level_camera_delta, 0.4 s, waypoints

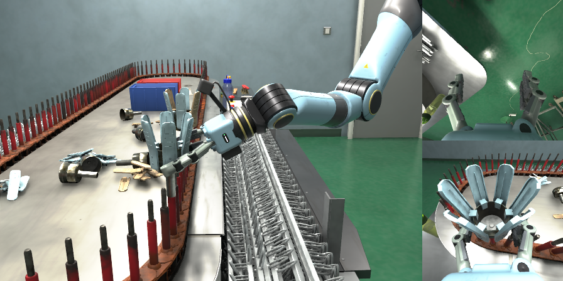R -90 242 687, -89 43 -14, -15 -1 99, 72. L 439 252 330, 0 100 0, 70 0 -72, 104. Camera 417, 0 28 96, 100 1 0

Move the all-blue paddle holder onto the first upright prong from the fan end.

R500498500500498500483 L500500500
